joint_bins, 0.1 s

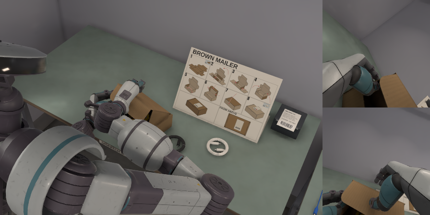R joints 68 37 -78 131 -16 -84 93, 628 19 998, 58 22 -79, 82 -11 57, 54, tips 22 22 153, 30 96 154, 6 96 155. L joints 11 11 -21 115 -60 -39 155, 665 127 908, 90 -43 -4, -43 -90 5, 0, tips 19 -48 153, 30 -64 153, 4 -66 154. Torso joints 502. Base. Camera -244 -621 2053, 60 34 -72, 53 -85 3

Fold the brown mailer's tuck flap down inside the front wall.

128 128 128 128 128 129 128 130 128 127 129 128 128 128 128 128 128 128 128 128 128 128 128 128 0 128 128 128 128 128 128 128 128 128 128 128 128 128
